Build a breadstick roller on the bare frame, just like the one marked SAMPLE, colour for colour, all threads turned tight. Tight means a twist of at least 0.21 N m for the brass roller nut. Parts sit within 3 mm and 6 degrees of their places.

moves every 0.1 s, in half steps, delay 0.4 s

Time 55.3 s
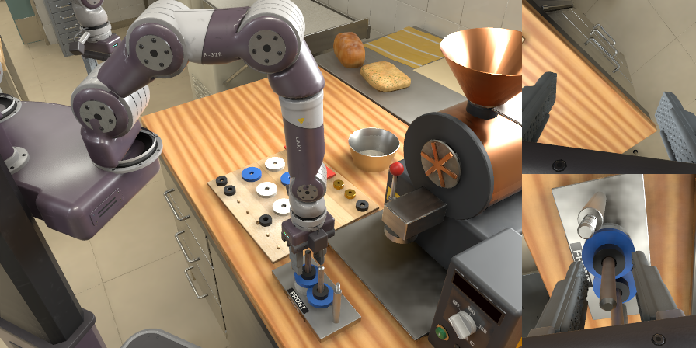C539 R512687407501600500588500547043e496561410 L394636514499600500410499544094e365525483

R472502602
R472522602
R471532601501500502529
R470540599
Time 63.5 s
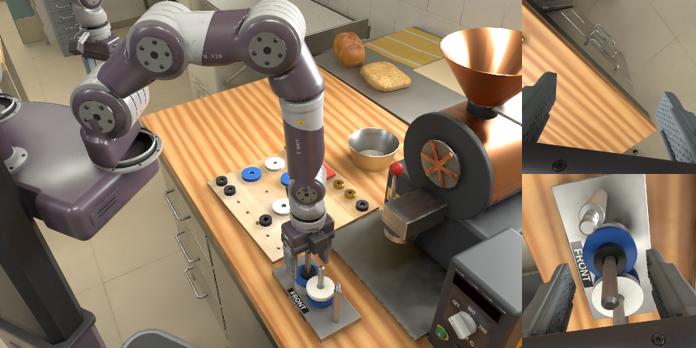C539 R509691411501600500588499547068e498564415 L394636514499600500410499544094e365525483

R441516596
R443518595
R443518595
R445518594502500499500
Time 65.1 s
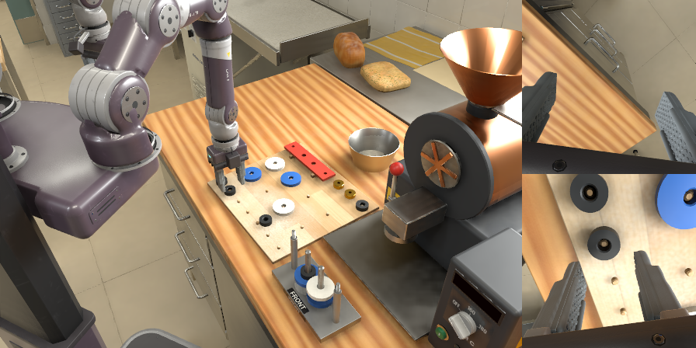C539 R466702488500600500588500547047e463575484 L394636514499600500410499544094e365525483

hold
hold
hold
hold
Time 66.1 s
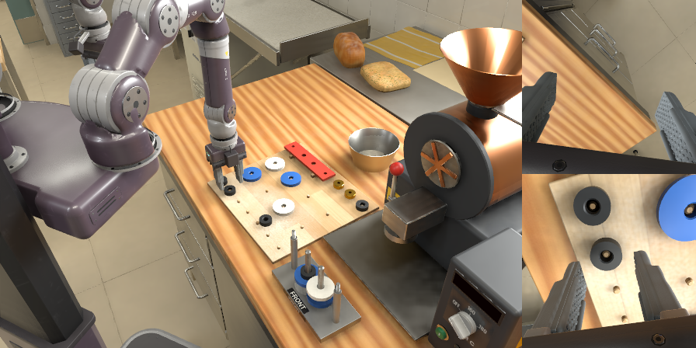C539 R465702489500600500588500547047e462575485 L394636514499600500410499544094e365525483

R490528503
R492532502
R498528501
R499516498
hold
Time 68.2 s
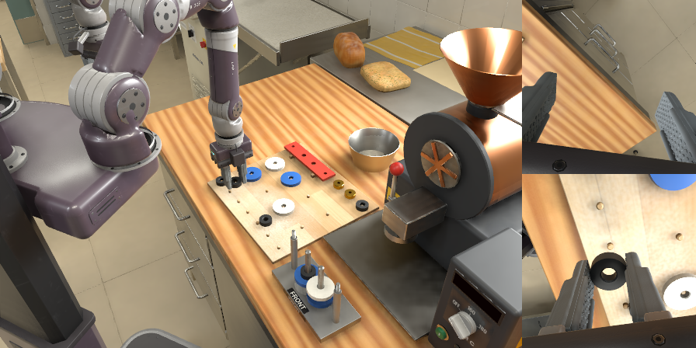C539 R473692475500600501588500547032e472565473 L394636514499600500410500544094e365525483

R548464405
R549464407
R550464409500500500500
R549464407
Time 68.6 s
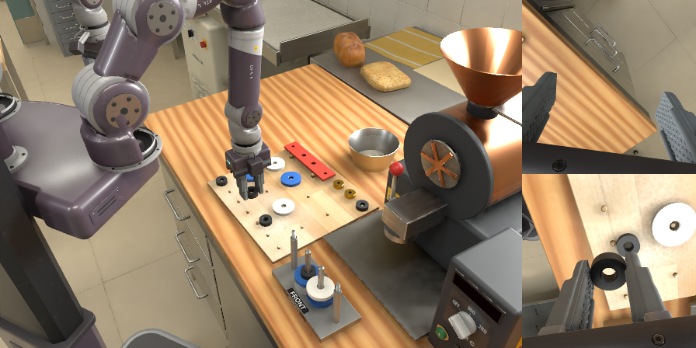C539 R484684455500600501588500547032e484557454 L394636514499600500410499544094e365525483

R550468409e495478412 Le501500502
R552474408e491486417
R555482406e499496420
R555492402e510506423
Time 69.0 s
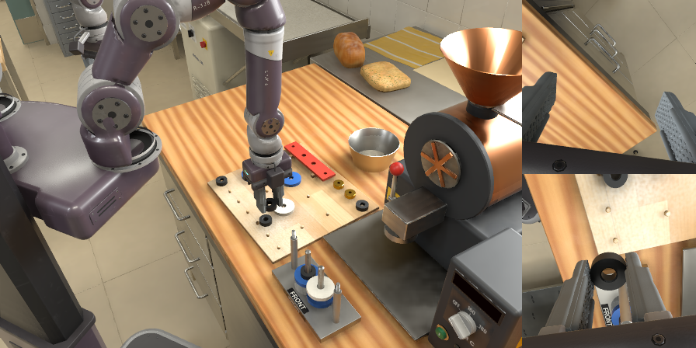C539 R496677434500600501588499547032e489550432 L394636514499600500410499544094e365525483

R555502402e513516430
R551506404e512520435
R544508419e511522447
R533506438e508518462
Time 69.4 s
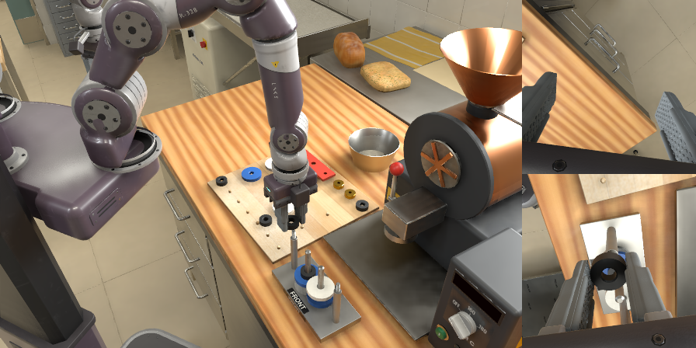C539 R507673414500600501588500547032e489549415 L394636514499600500410500544094e365525483

R516502465e505510479
Re501502493
hold
R498498501
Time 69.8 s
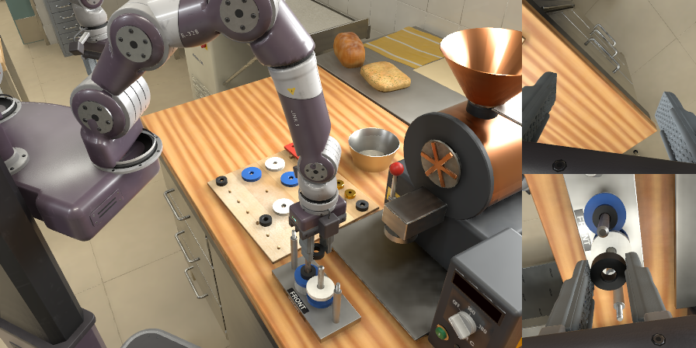C539 R516675398500600501588500547032e490552405 L394636513499600500410499544094e365525483

R500500500
R497508499
R497516499
R497518499
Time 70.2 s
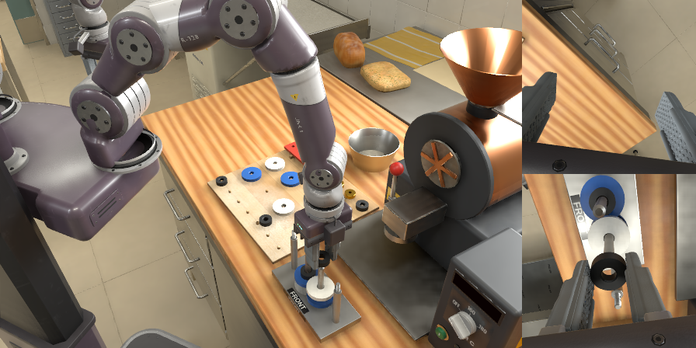C539 R518675395500600500588500547032e491554403 L394636514499600500410499544094e365525483

R498520501
R496528502
R498536501
R498550501
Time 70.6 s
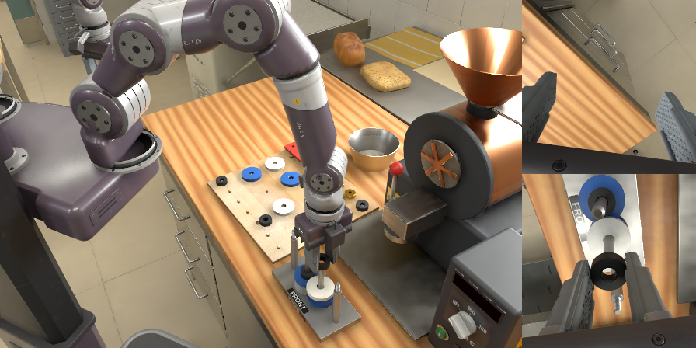C539 R518678395500600500588500547032e492556402 L394636514499600500410499544094e365525483

R497560499
R497550499
R498530501499500498511
R498510501
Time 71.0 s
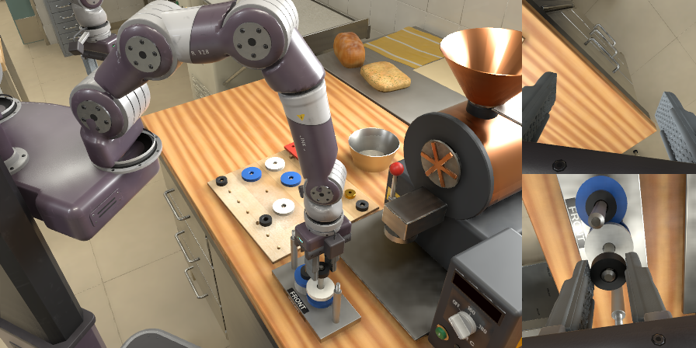C539 R518687395500600500588500547032e496564401 L394636514499600500410499544094e365525483

hold
R497498499
hold
hold
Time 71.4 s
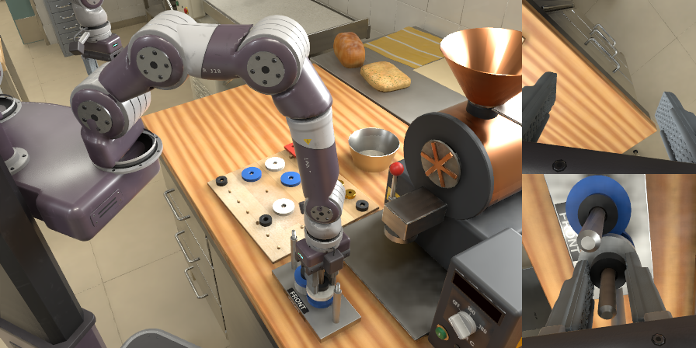C539 R518694395500600500588500547043e498570401 L394636514499600500410499544094e365525483

R498472501
R497442504
R493416517
R487408536501502502500
R483430567501508502500
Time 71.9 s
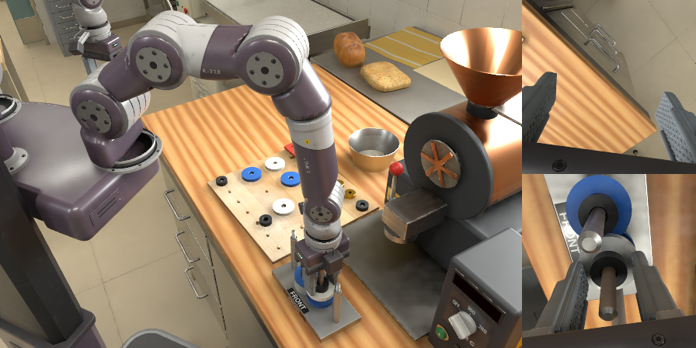C539 R518694395500600500588500547043e498569401 L394636514499600500410499544094e365525483

R476462593501510502500
R475484608500510500500
R476496609500512500529
R475510608501512502500
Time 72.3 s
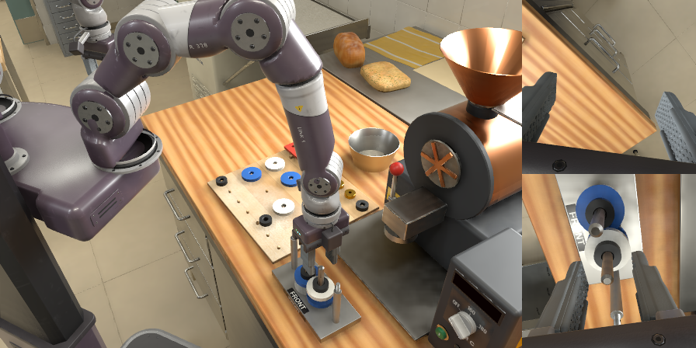C539 R517677401501600500589500546043e492553408 L394636514499600500410499544094e365525483

R473528604503510501500
R474544597503510501500
R474556594503510501500
R476562593502510499500
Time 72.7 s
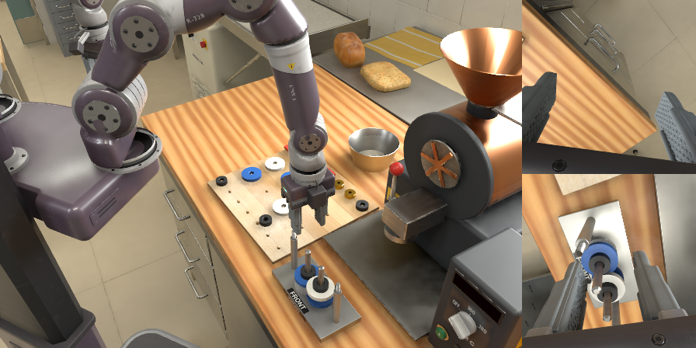C539 R512674424501600499593500538071e490551425 L394636514499600500410499544094e365525483

R475562592502508499500
R475560592502508499500
R476560589500510500500
R480550575502508499500
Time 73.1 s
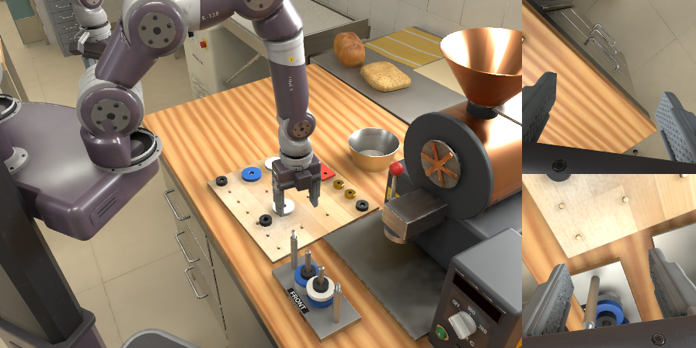C539 R508683442500600500595500532072e492558438 L394636514499600500410499544094e365525483

R485538557502506499500
R491518530
R494504510
hold
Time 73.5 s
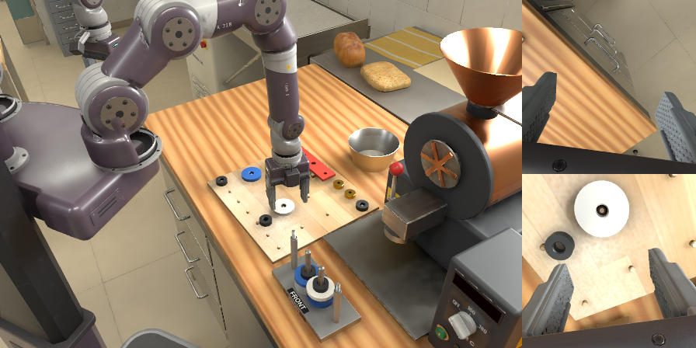C539 R503698464499600499597501524072e490574458 L394636514499600500410499544094e365525483

hold
hold
hold
hold
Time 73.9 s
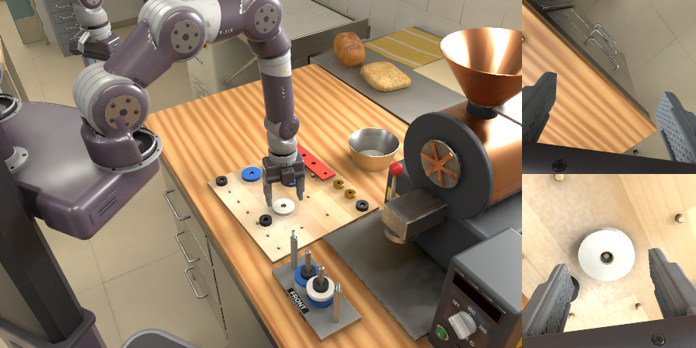C539 R501702470500600500597500523072e489577462 L394636514499600500410499544094e365525483

hold
R497498499
hold
hold
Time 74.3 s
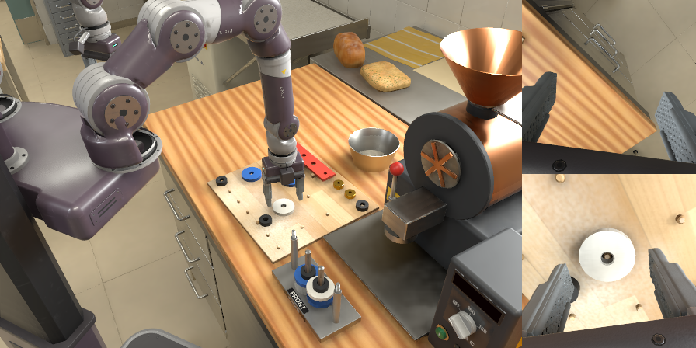C539 R501702470500600500597500523072e489577462 L394636514499600500410499544094e365525483

R496512502
R495528503
R495532503
R496526502
R497514499
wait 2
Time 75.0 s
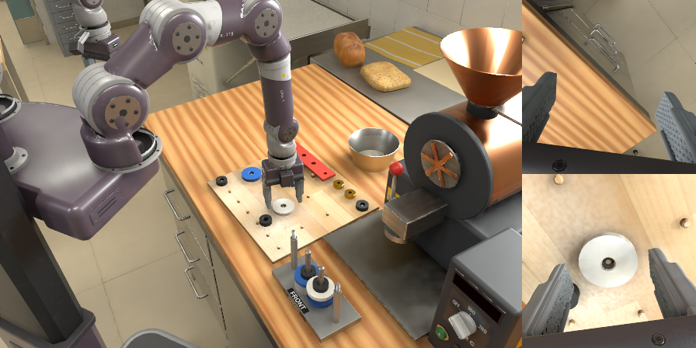C539 R501706470499600500597501523072e490582463 L394636514499600500410499544094e365525483

R497496499499500498460
R497498499499500498460
R499498498500500500460
R499498498500500500490
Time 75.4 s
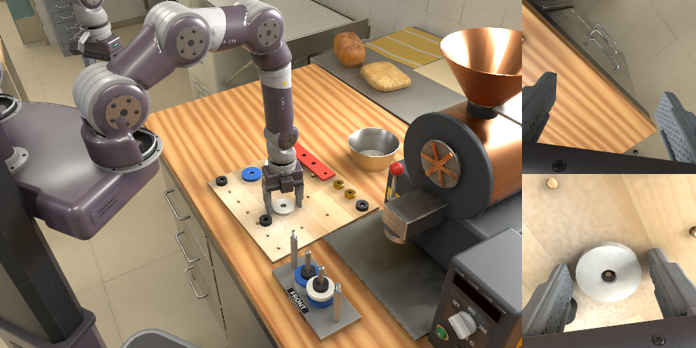C539 R501709471500600500597500523072e490584463 L394636514499600500410499544094e365525483

R497494499500500500490
R497474499502500499490
R499448494
R502430474500498500500
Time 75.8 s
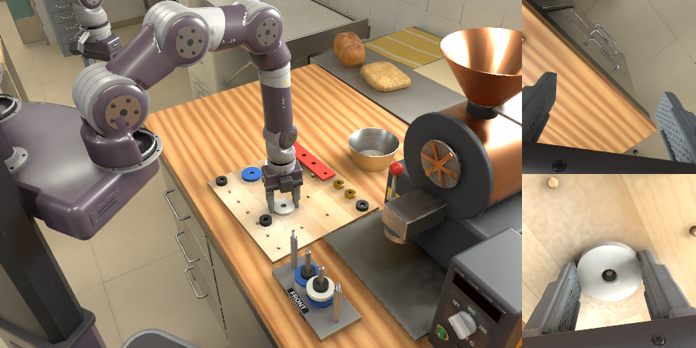C539 R501709471500600500597500523056e490583463 L394636514499600500410499544094e365525483

R506422450498494501500
R508428428498492501500
R512438415499490503500
R514442409499488503500
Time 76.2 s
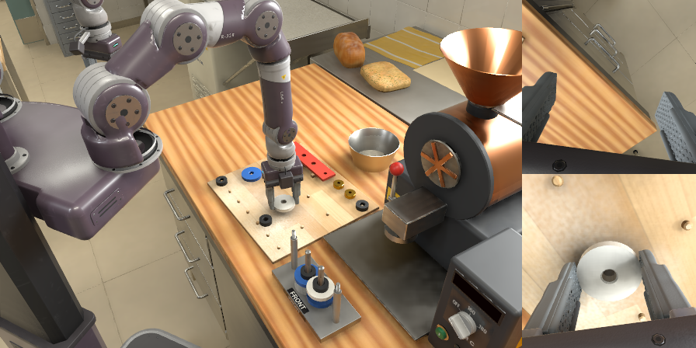C539 R501702470501600501597499523056e489574460 L394636514499600500410499544094e365525483

R514442409498490501500
R513442408500490500500
R513444408500490500500
R514452405498488501500
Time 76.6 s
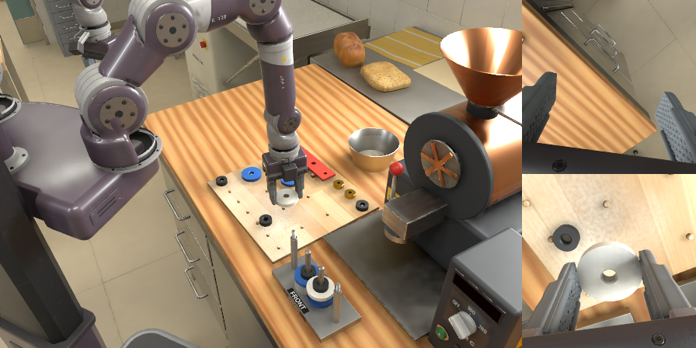C539 R504687454500600501596500529056e491560446 L394636514499600500410499544094e365525483

R515466398498488501500
R514488396498488501500
R516504400498488501500
R514510414497490499500
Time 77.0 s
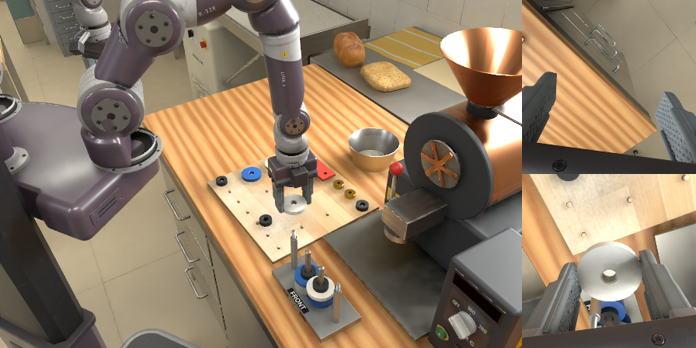C539 R507675434501600501593499537056e489550428 L394636514499600500410499544094e365525483

R509510435497492499500
R502504465
R500500487
hold
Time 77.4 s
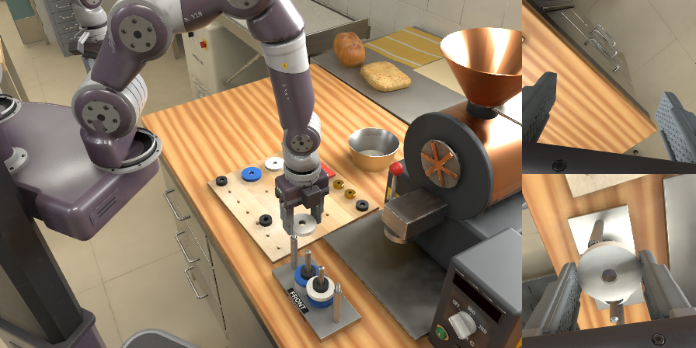C539 R510673415500600501590500544056e490550416 L394636514499600500410499544094e365525483

hold
R496506502
R495514503
R496518502
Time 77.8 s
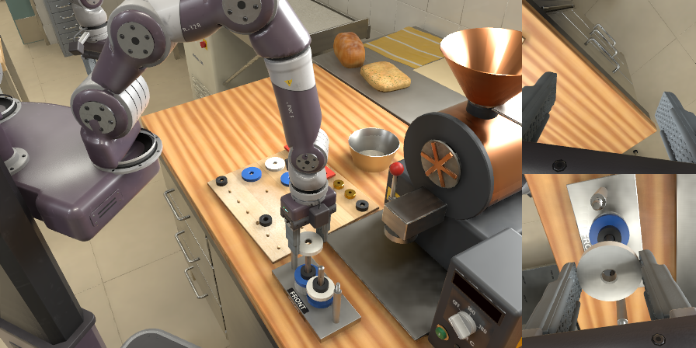C539 R512675406500600500588500547056e491551410 L394636514499600500410499544094e365525483

R498520501
R498528501
R498536501
R497550499
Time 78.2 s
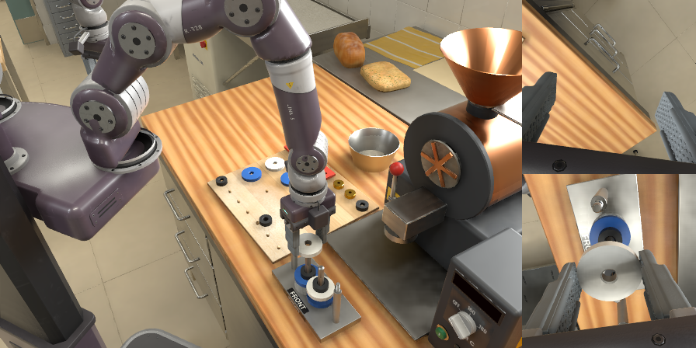C539 R512677406500600500588500547056e492554410 L394636514499600500410499544094e365525483

R498560501
R498548501
R497528499501500497512
R497512499
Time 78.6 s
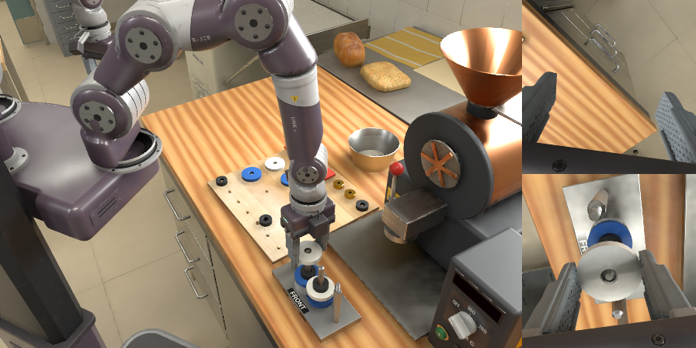C539 R512685407500600500588500547056e496561409 L394636514499600500410499544094e365525483

hold
R496498500500500500500
hold
hold
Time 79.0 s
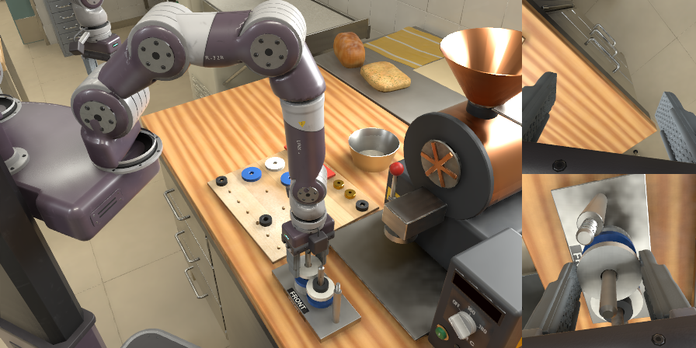C539 R512694407500600500588500547063e498568409 L394636514499600500410499544094e365525483

hold
R489488517
R475478540
R462486565e486486555 Le501500502
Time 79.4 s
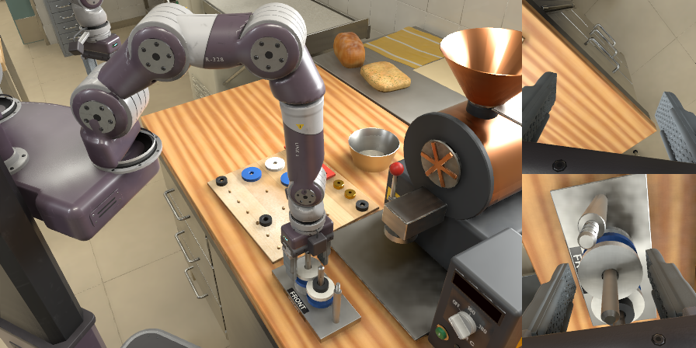C539 R512694407500600500588500547068e499569409 L394636514499600500410499544094e365525483

R449500585e488498574
R445506594e492504585
R447508593e490508590
R447510593e484510596
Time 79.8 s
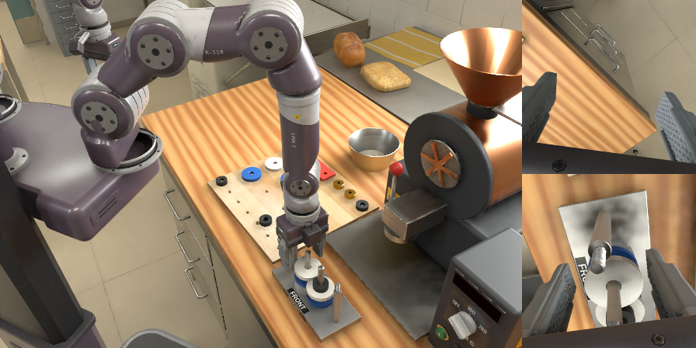C539 R507692415500600500588500547068e497566416 L394636514499600500410499544094e365525483

R444510592500500500479e476512598
R442510593e467512602
R442510593e459512600
R443510595e451512597
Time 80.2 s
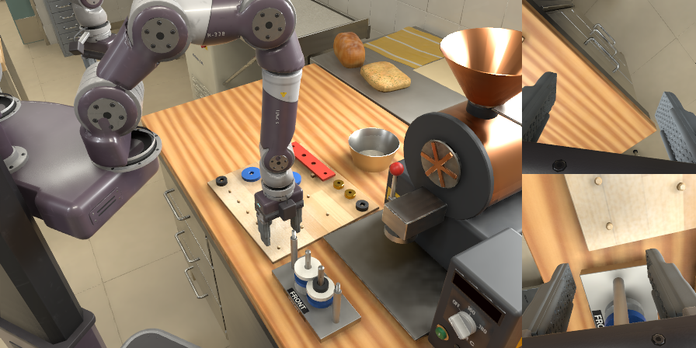C539 R496694435500600499588500547068e495567436 L394636514499600500410499544094e365524484

R443510595e443512595
R445510594
R445510594
R443510595
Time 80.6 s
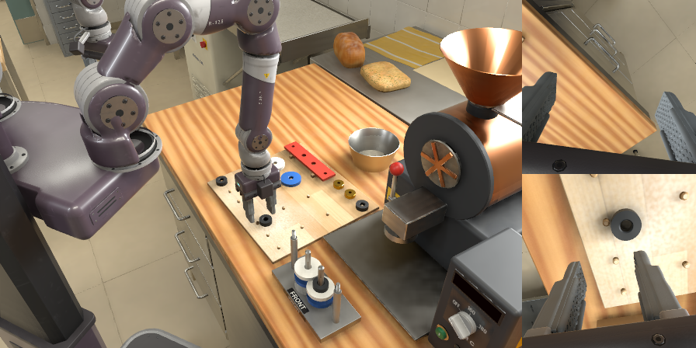C539 R484697456500600499588500547047e485570458 L394636514499600500410499544094e365524484

R447510593
R448510595
R448510592
R456508577
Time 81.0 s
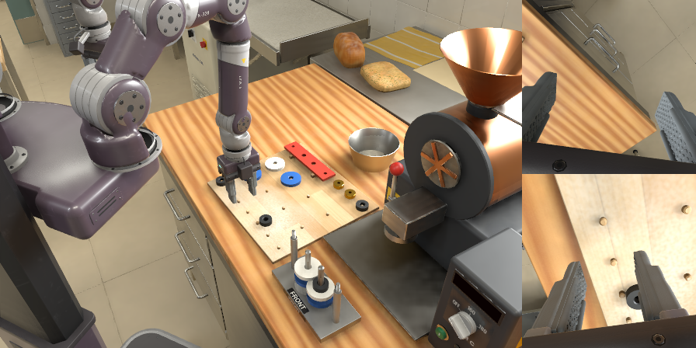C539 R471699477500600499588500547047e470572476 L394636514499600500410499544094e365524483

R469506559
R483502536
hold
hold
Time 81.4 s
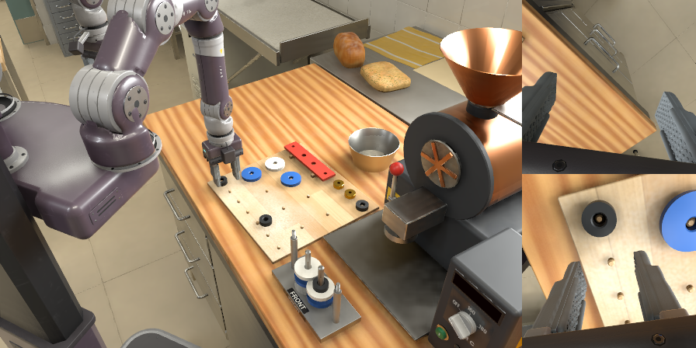C539 R461702495500600499588501547047e457575487 L394636514499600500410499544094e365524483

hold
hold
hold
R502498499
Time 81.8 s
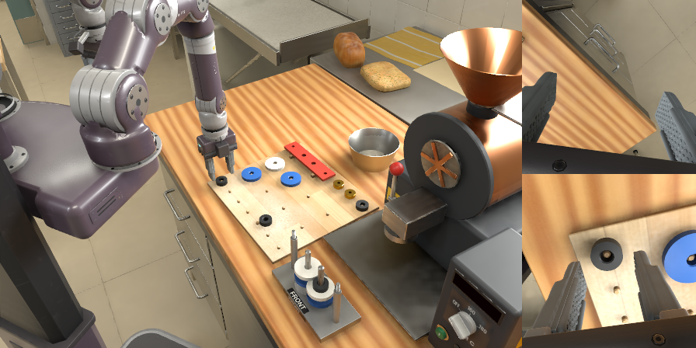C539 R458702500500600500588500547047e454576488 L394636514499600500410499544094e365524483

hold
hold
hold
R493514499
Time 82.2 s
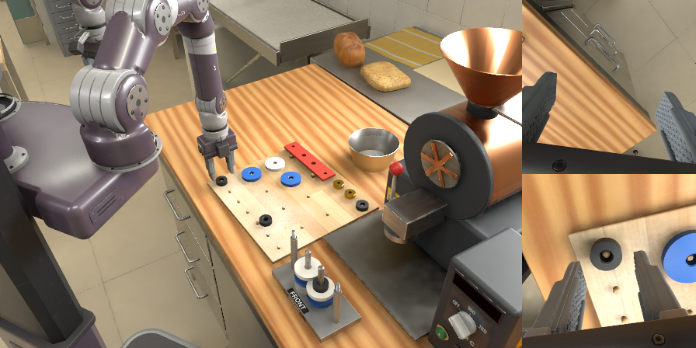C539 R458702500500600500588500547047e454576488 L394636514499600500410499544094e365524483

R490528503
R492532502
R496528500
R497516499
R499504498
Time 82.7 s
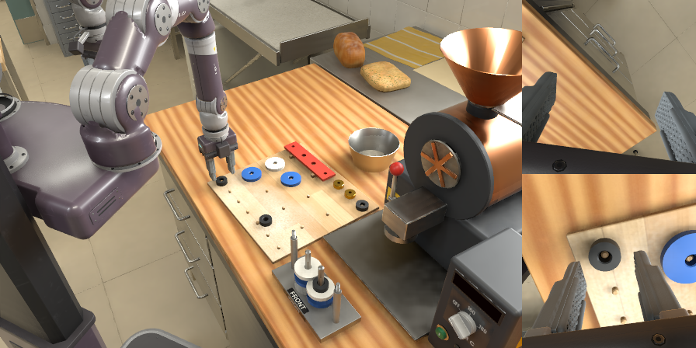C539 R458704500500600500588500547047e454580489 L394636514499600500410499544094e365524483

hold
R499498498500500500460
R500498500500500500460
R499498498500500500468
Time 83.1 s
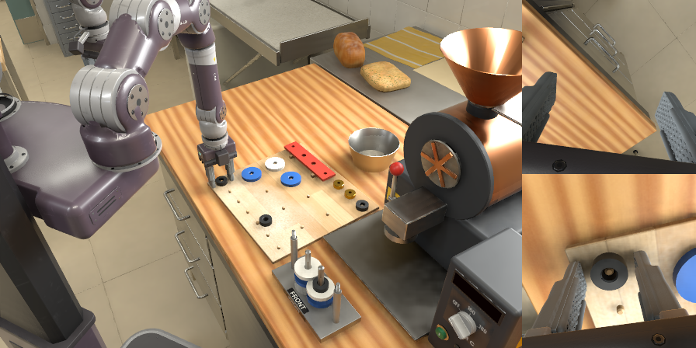C539 R457709501500600500588500547047e453583490 L394636514499600500410499544094e365524483

R499498498
R499494498
R499472498
R501448493
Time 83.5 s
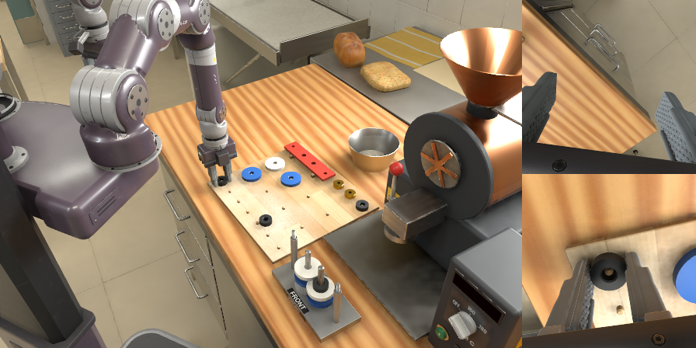C539 R457710501500600500588500547032e453584490 L394636514499600500410499544094e365524483

R516436469
R531438443
R545448421
R552462408e564458454 Le500500500
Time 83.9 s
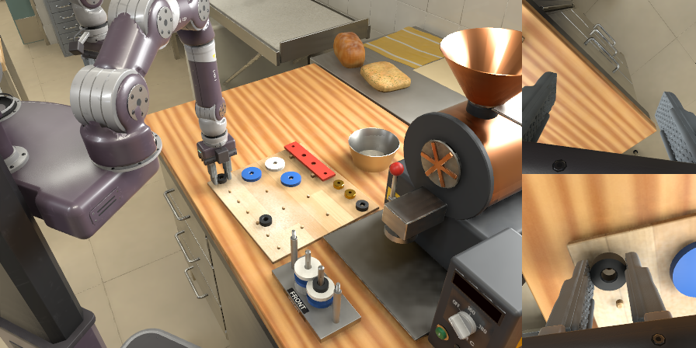C539 R458704500500600500588500547032e453578489 L394636514499600500410499544094e365524483

R551468404e571466450 Le499500498
R551468406e568468440 Le499502498
R551468406
R550468405
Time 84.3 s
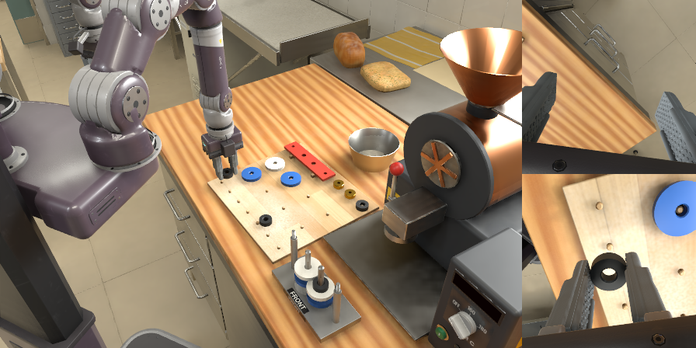C539 R467693485500600501588500547032e463566479 L394636514500600500410500544094e365524483

R551468404
R550470405
R551470406
R551468406499500498500
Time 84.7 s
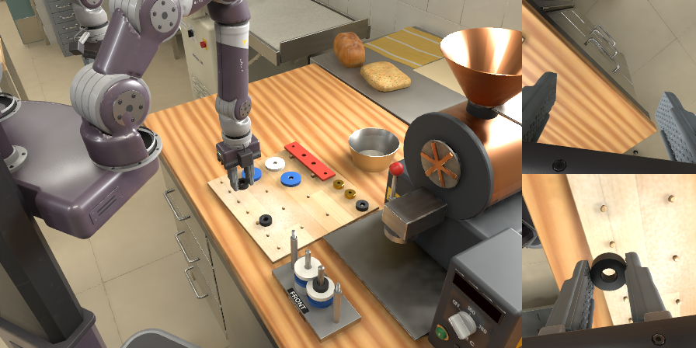C539 R478686465500600501588500547032e478559464 L394636514499600500410500544094e365524483

R549468407
R549470407e500476405 Le501500502
R552474408e490486411 Le501500502
R551480406e498494418
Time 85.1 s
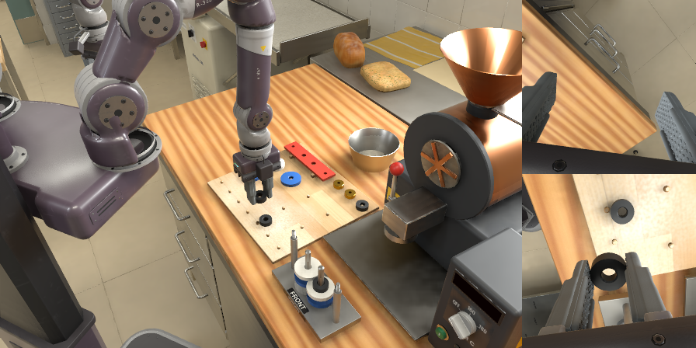C539 R490679445500600501588500547032e487553443 L394636514499600500410499544094e365525483

R553490403e509504421
R554500404500500500500e512512428
R546504420e511516443
R531504439
